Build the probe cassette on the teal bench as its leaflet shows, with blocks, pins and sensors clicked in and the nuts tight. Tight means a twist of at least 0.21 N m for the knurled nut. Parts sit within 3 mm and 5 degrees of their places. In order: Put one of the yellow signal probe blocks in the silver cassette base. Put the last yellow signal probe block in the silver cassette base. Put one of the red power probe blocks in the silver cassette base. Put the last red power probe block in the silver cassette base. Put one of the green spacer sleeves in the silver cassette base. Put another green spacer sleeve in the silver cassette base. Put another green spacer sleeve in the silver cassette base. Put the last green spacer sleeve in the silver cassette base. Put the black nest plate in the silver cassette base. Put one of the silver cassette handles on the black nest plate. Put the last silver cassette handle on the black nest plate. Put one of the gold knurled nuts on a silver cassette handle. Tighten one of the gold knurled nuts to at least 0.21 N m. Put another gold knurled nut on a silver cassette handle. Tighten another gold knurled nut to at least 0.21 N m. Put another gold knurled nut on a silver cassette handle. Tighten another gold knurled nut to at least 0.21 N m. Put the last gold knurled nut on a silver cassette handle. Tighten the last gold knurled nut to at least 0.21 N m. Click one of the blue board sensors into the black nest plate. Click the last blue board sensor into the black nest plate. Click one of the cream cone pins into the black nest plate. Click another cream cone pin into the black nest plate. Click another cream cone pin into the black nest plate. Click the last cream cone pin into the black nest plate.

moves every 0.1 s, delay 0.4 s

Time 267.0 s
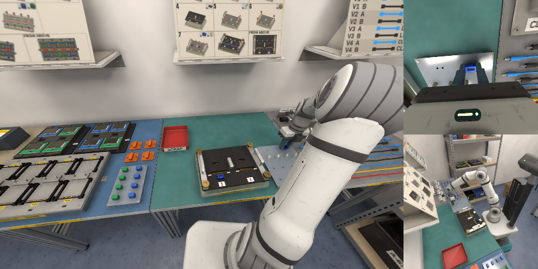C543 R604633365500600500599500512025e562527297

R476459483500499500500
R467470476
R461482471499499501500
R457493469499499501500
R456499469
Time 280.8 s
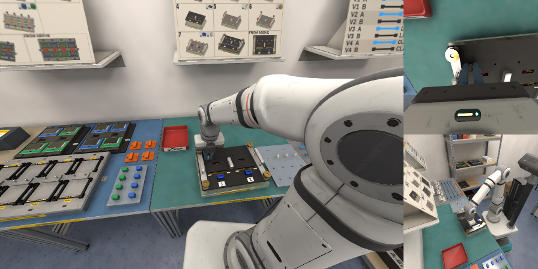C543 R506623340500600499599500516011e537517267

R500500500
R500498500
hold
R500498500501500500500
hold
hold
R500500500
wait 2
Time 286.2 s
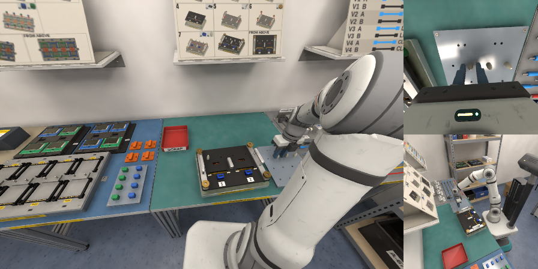C543 R590633351499600499599501516024e553521285

hold
hold
hold
hold
hold
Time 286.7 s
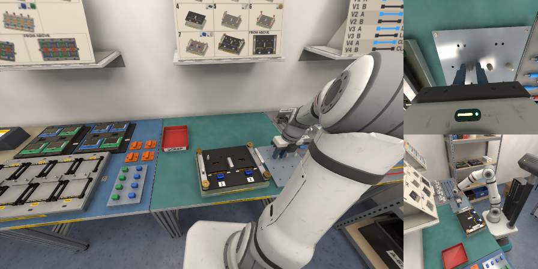C543 R590634351499600499599501516019e553521286

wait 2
R500495500
R500490500
R499483500
R498476499
R493465499
R486457499
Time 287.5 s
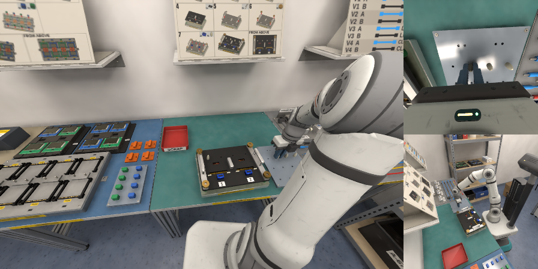C543 R590633351499600499599501516011e553521285

R474458497
R464464496
R454475495
R448485495
R445495495
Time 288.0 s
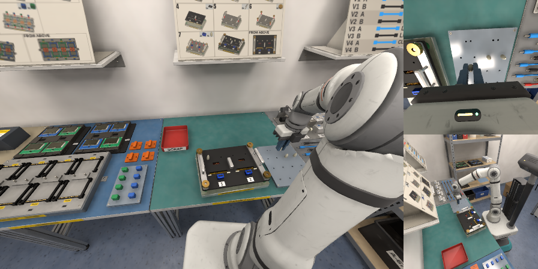C543 R587618350500600500599501517011e548519278

R445502494
R445506494
R444507494
R445508494
R447510495
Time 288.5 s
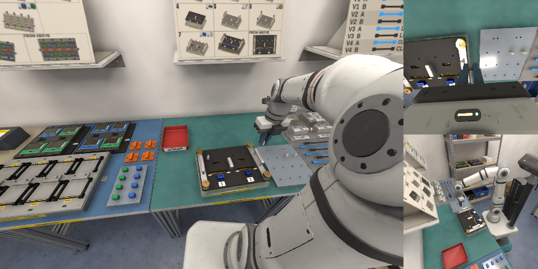C543 R561607347500600499599500517011e540517264

R452513495
R459515496
R470516497
R480517498
R489515499
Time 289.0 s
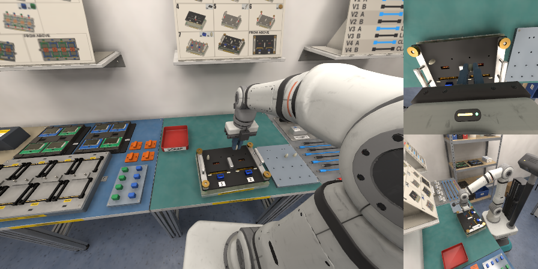C543 R533611344500600499599500517011e539517259

R495511500
hold
R500502500
hold
hold
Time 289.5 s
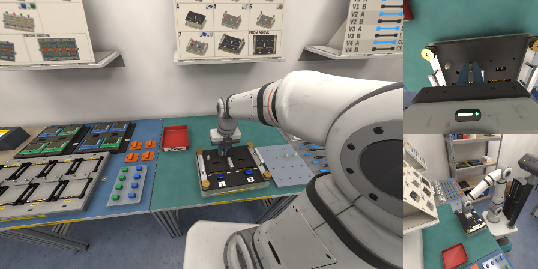C543 R521618342500600499599500517011e539517262

hold
R500502500
R500504500
R500505500501500500500
R500505500
R500505500
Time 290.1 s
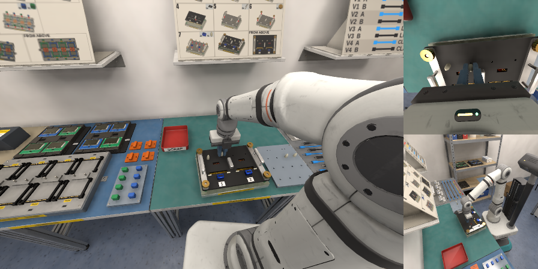C543 R521619342500600499599501517011e539517263

R500506500
R500506500
R500506500
R500506500
R500507500
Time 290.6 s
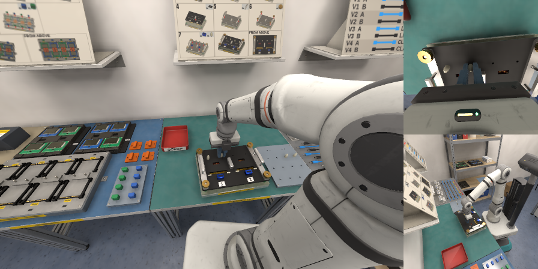C543 R521622343500600500599500517011e538517264

R500507500
R500505500
R500506500
hold
hold
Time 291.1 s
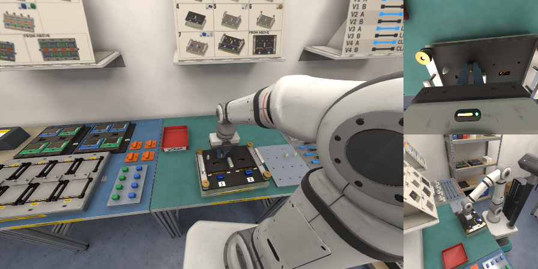C543 R521623343500600500599500517011e538517265

R500504500
R500502500
R500500500
R500498500
hold
hold
hold
R500500500
hold
hold
hold
R500500500500500500510
R500500500500500500508
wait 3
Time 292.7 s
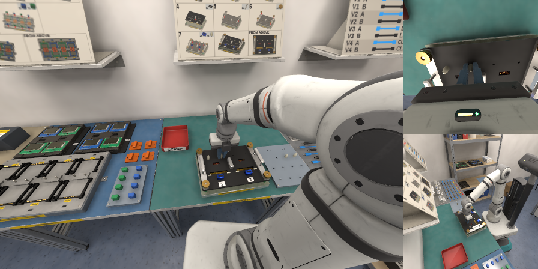C543 R521623342500600500599500517011e538517265

hold
R500492500
R500484500
R501476500
R503472500
R511475501
R523482502500500500505
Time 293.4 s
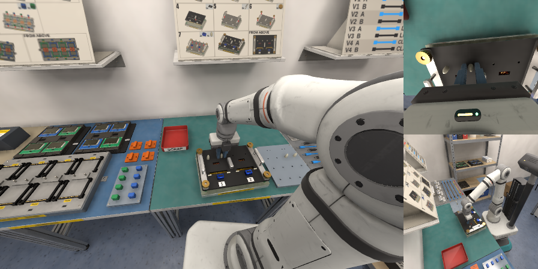C543 R521622342500600500599500517019e538517264

R537490504
R548495505
R554498505
R556501505
R556502505
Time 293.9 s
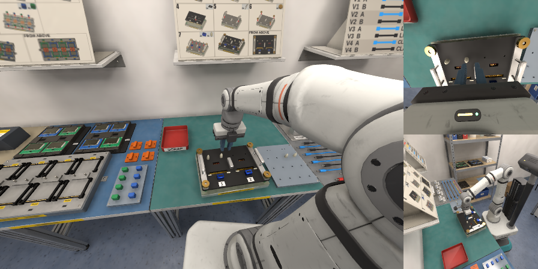C543 R524611343499600500599500517019e540517258

R556503505
R556502506
R556502506
R556503505499500499500
R556505505
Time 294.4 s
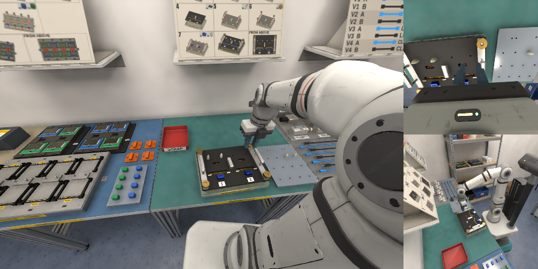C543 R550609346498600500599501516024e539517261

R555509505
R552514505
R542521504
R532526504
R520526502
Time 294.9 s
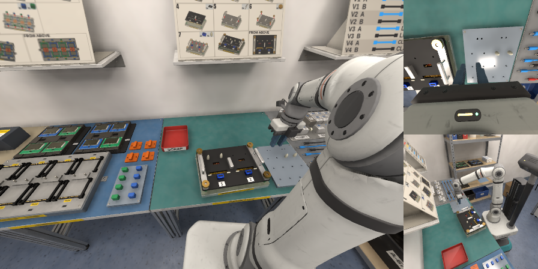C543 R581610349498600500599502516024e545518272

R511524501
R504518500
R501511500
R500505500
hold
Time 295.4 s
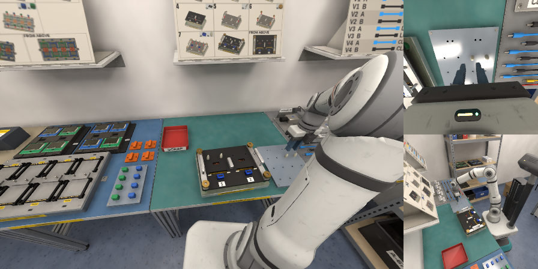C543 R601621351498600500599502516024e555521283

hold
hold
R499504502
R497510503
R497515503
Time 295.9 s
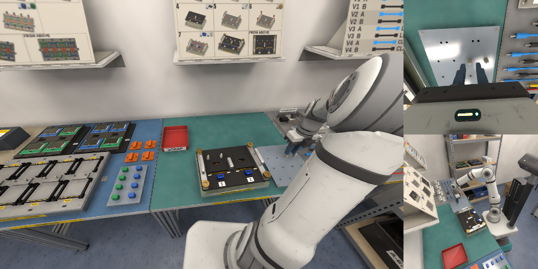C543 R602626351499600500599501516024e557522286

R499516501
R500513500
R500509499
hold
hold
hold
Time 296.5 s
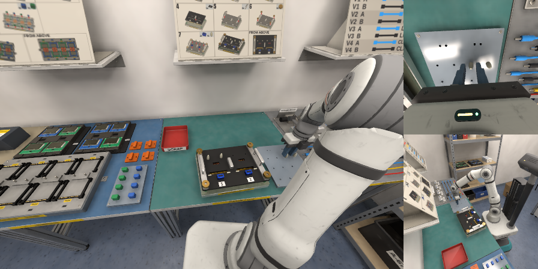C543 R601632352499600500599501517024e558523289

R500500500500500499476
hold
R500500500500500500500
hold
hold
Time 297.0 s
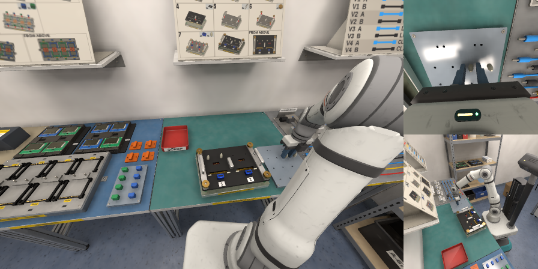C543 R601634352499600500599501516024e559523289

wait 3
R500495500
R500490500
R499483500
R497476500
R491467499
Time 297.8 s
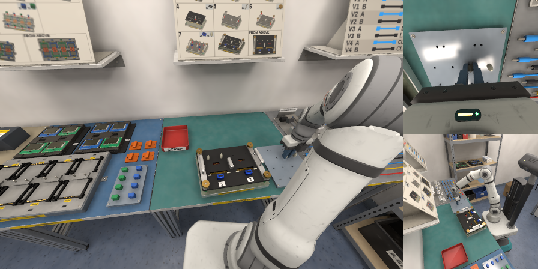C543 R601634352500600500599500516011e559523289

R484460498
R473460498
R462466497
R453475496
R449483495
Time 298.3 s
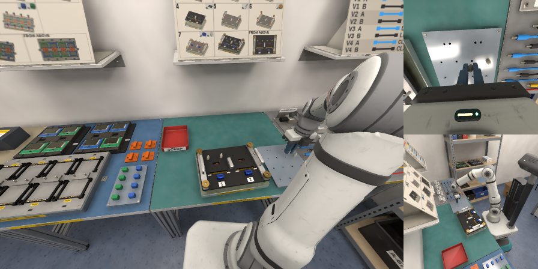C543 R600626352500600500599500516011e555521284

R447491495
R446497495
R445499494
R445500495
R446503495
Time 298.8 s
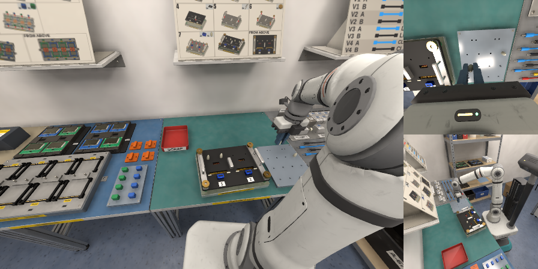C543 R580608350500600500599500516011e544518271

R448508495
R455514496
R464519497
R476522498
R485521499
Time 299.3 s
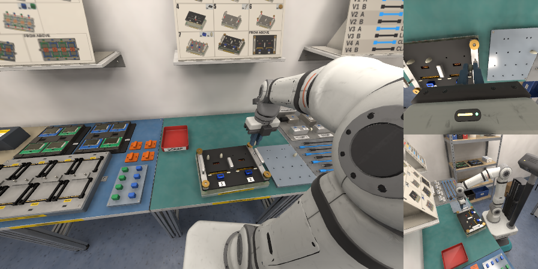C543 R554607347501600500599499516011e539517261

R493516499500500501500
R497511500
R500505500
hold
hold
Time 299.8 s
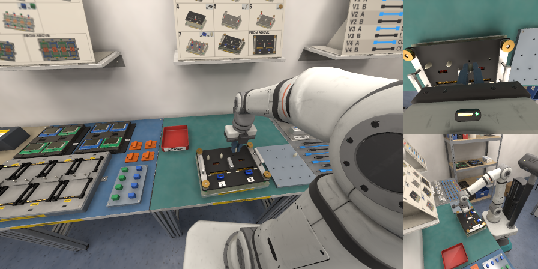C543 R535616345500600499599500516011e539517262

R500500500
hold
R500502500
R500505500501500500500
R500506500
R500505500
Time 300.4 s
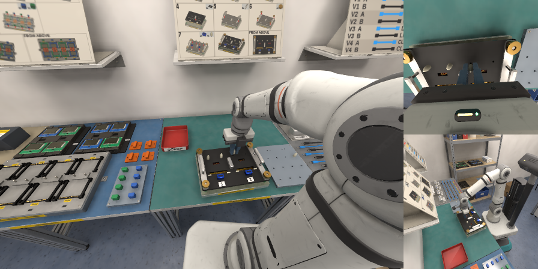C543 R534619345500600499599501517011e539517264

R500505500
R500505500
R500505500
R500505500
R500506500
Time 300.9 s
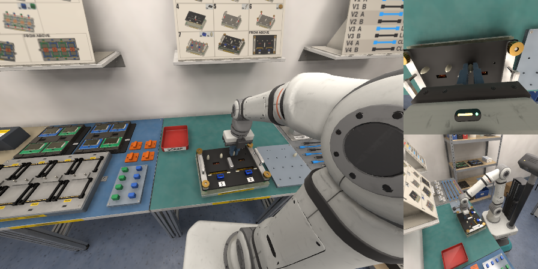C543 R534621345500600500599500517011e539517264

R500506500
R500507500
R500507500
R500505500
hold
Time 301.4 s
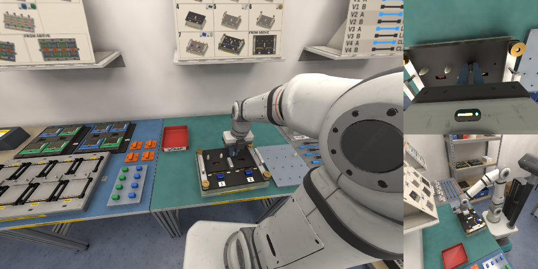C543 R534622345500600501599500517011e539517265

hold
R500503500
R500501500
R500500500
R500498500
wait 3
R500500500
hold
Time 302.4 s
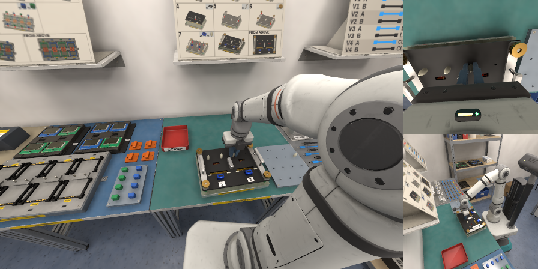C543 R534623345500600500599500517011e539517266

hold
hold
R500500500500500500510
R500500500500500500508
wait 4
R500493500
R500485500
R500476500
R502472500
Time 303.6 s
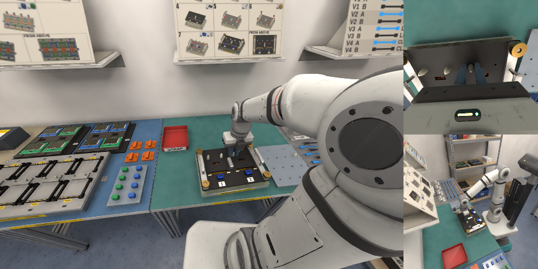C543 R534623345500600500599500517019e539517266

R511475501
R523481502500500500505
R536488503
R546493504
R552499505
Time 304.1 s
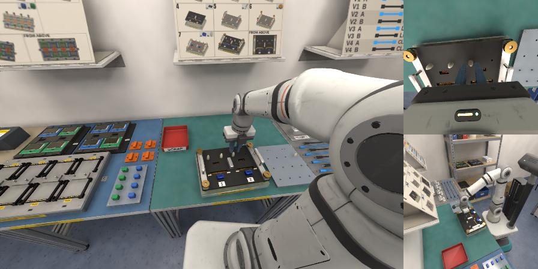C543 R535615345500600500599500517019e539517261

R554502505
R554504505
R554505504
R554505505
R554504505499500499500
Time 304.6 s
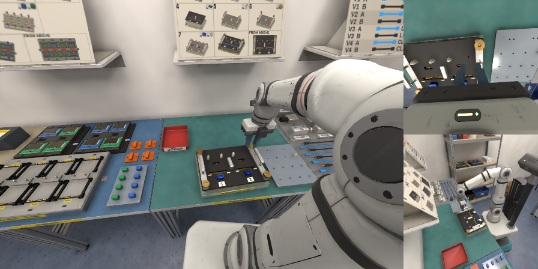C543 R551609347499600500599501517024e539517262

R554505505
R553507504
R552510504
R549514504
R541519504
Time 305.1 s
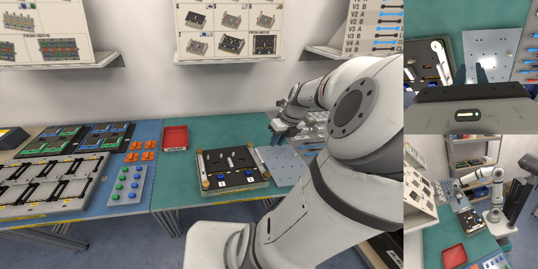C543 R582610350498600500599501516024e545518273

R531522503
R520523502
R512522501
R505516500
R502510500
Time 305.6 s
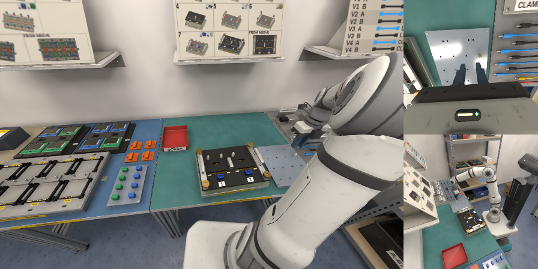C543 R607616352498600500599502516024e557522284

R500505500
hold
hold
hold
R499504502
